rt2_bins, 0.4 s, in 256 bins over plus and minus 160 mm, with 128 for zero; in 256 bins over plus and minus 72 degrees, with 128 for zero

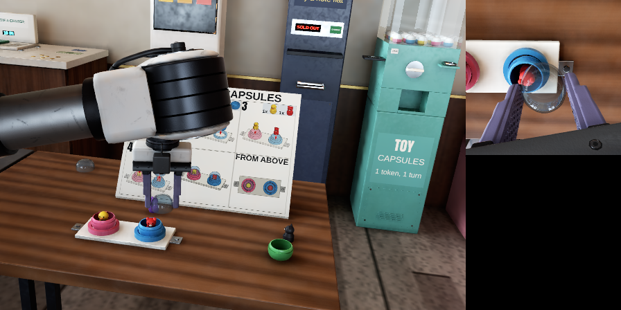R 685 -98 84, 0 0 -100, 51 -86 0, 45. Base. Camera -12 -558 497, 86 38 -35, 43 -90 6

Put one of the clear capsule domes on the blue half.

0 118 141 122 128 128 128 166 128 128 128
